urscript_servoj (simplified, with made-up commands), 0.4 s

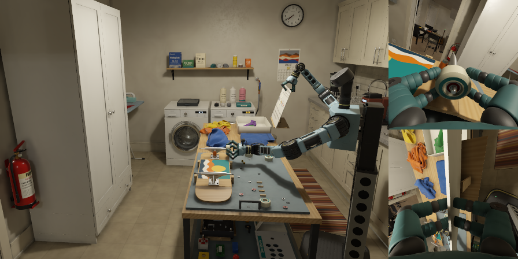R joints 118 67 -70 80 -85 111 0, 484 -419 410, 42 13 -90, -86 -27 -44, 0, tips 19 -7 107, 19 5 108, -19 6 108, -19 -7 108. L joints 61 34 -83 76 -28 -67 -140, 718 266 106, 92 38 0, 35 -85 39, 35, tips 19 26 111, 19 -26 111, -19 -25 111, -19 25 111. Torso joints 689. Base. Camera 54 1954 738, 45 -85 -26, -88 -47 -1
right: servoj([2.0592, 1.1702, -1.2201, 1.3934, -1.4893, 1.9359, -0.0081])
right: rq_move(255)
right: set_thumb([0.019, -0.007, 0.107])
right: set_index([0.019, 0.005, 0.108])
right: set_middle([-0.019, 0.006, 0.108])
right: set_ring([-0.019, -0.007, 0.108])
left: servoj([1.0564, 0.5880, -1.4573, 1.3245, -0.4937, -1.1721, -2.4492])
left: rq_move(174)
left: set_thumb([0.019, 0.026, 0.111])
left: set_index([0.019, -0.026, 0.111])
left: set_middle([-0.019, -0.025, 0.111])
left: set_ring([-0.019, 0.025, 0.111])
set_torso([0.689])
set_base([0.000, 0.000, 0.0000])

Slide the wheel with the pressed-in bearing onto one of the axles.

right: servoj([2.0606, 1.1714, -1.2185, 1.3964, -1.4881, 1.9358, -0.0059])
right: set_thumb([0.019, 0.002, 0.099])
right: set_index([0.019, -0.007, 0.099])
right: set_middle([-0.019, -0.008, 0.097])
right: set_ring([-0.019, 0.010, 0.089])
left: servoj([1.0589, 0.5904, -1.4554, 1.3198, -0.4925, -1.1643, -2.4477])
left: rq_move(208)
left: set_thumb([0.019, 0.018, 0.107])
left: set_index([0.019, -0.011, 0.103])
left: set_middle([-0.019, -0.012, 0.105])
left: set_ring([-0.019, 0.012, 0.105])
